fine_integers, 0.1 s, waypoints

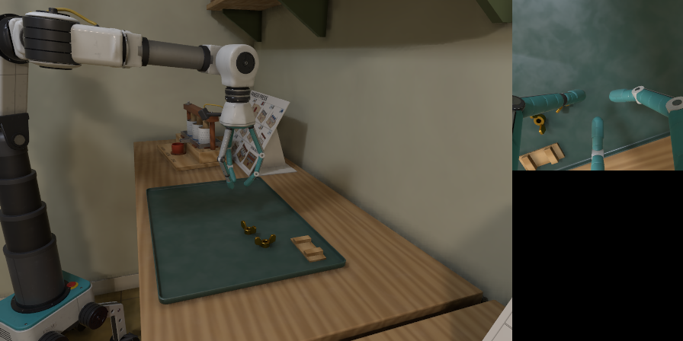R 87 -815 116, 0 1 -100, 99 -13 0, 34, tips 0 -23 200, 20 12 199, -20 12 199. Base. Camera -637 -1220 426, 85 41 -32, 44 -90 1
8688,-81450,11569,-23477,-20687,-118,3357,0,-2338,19973,1981,1190,19920,-1985,1176,19932,0,0,0

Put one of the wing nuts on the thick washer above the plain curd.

4350,-87022,6106,-22996,-21350,-57,3417,0,-2332,20010,2000,1197,19928,-1999,1195,19939,52,35,-3
